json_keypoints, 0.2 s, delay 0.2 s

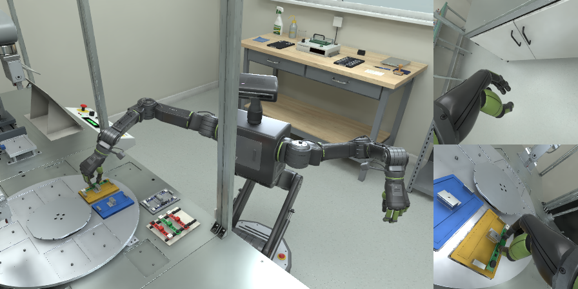R 523 -489 27, -2 -15 -99, 98 -19 1, 6, tips 16 29 125, 16 55 126, 6 45 63, -10 43 56, -22 42 50. L 78 594 66, -24 -1 -97, -85 -48 21, 25, tips 15 -27 124, 24 -67 125, 7 -67 126, -10 -40 66, -21 -39 59. Base. Camera 1237 575 939, -73 -46 -52, -54 84 2
{"right": {"points": [525.3, -471.0, 145.8, 510.4, -486.1, 27.0, 536.0, -491.0, 27.2], "thumb": [15.6, 29.1, 124.5], "index": [16.4, 55.2, 125.7], "middle": [6.4, 45.1, 62.5], "ring": [-10.1, 42.8, 55.5], "little": [-22.1, 41.7, 50.3]}, "left": {"points": [106.7, 595.4, 182.6, 59.1, 582.9, 70.8, 97.7, 604.4, 61.2], "thumb": [14.6, -26.9, 124.1], "index": [23.9, -67.0, 125.5], "middle": [6.6, -67.1, 125.6], "ring": [-10.0, -40.3, 65.9], "little": [-21.1, -39.0, 59.2]}, "base": [0.0, 0.0, 0.000]}

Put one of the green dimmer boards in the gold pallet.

{"right": {"points": [524.8, -471.5, 142.7, 513.0, -487.9, 24.0, 532.6, -491.7, 24.2], "thumb": [16.9, 39.2, 121.4], "index": [17.9, 45.3, 122.2], "middle": [6.4, 44.8, 63.0], "ring": [-10.6, 42.3, 56.0], "little": [-21.8, 41.7, 50.2]}, "left": {"points": [106.5, 595.3, 182.6, 58.9, 582.8, 70.9, 97.5, 604.4, 61.2], "thumb": [14.7, -26.9, 124.1], "index": [23.9, -67.6, 124.8], "ring": [-10.2, -40.1, 65.4], "little": [-20.8, -39.0, 59.4]}}
